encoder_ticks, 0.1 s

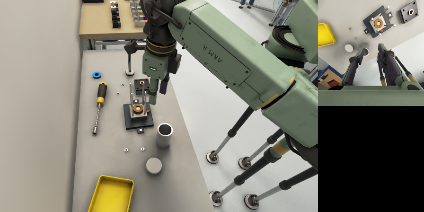R joints -84 107 66 114 64 103 -22, 591 155 195, 0 -1 -100, -25 -97 1, 38. Torso joints 603. Base. Camera 575 513 584, 1 -63 -78, -99 -11 8
1090,3267,2802,3340,2774,3224,1799,38,603,0,0,2048

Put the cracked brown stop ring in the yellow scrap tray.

1176,3259,2815,3300,2797,3234,1931,38,603,0,0,2048
